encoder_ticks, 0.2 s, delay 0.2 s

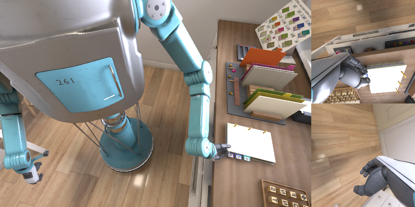R joints -23 18 7 80 2 -48 7, 145 -444 619, -51 -21 -84, 86 -24 -46, 40, tips 15 19 125, 21 74 125, 4 75 126. L joints 20 36 -40 84 -4 -87 -52, 404 465 813, 8 98 -19, -24 20 95, 13, tips 15 -33 125, 21 -60 125, 4 -62 125. Torso joints 381. Base. Camera 471 104 1464, -52 18 -84, 33 94 0
1791,2255,2128,2954,2067,1504,2125,40,15,19,125,21,74,125,4,75,126,2276,2461,1589,3005,2005,1055,1461,13,15,-33,125,21,-60,125,4,-62,125,381,0,0,2048

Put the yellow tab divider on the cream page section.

1791,2255,2128,2954,2068,1504,2125,41,15,19,125,21,74,126,4,75,126,2279,2448,1583,3024,1996,1024,1463,13,16,-33,125,21,-61,126,4,-61,125,381,0,0,2048
